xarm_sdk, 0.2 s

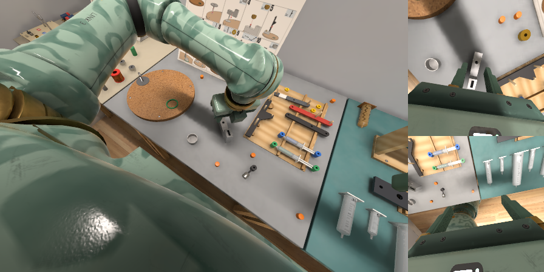R 347 -222 256, 0 0 -100, 0 -100 0, 110. L 428 120 72, 16 19 -97, 74 -67 -1, 39. Base. Head 34 63. Camera 180 35 435, 37 26 -89, 57 -82 0
right.set_servo_cartesian([346.8, -222.3, 255.6, 179.9, 0.2, 0.0])
right.set_gripper_position(850)
left.set_servo_cartesian([427.9, 120.1, 72.4, -179.2, -14.6, 47.4])
left.set_gripper_position(299)
base.move(0.0, 0.0, 0.0)
head.move(34.4, 63.0)

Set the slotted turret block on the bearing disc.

right.set_servo_cartesian([346.9, -222.1, 255.6, 180.0, 0.2, 0.0])
left.set_servo_cartesian([427.2, 115.9, 72.0, -179.9, -14.8, 47.2])
base.move(-0.1, 0.0, 0.0)
head.move(34.3, 63.0)
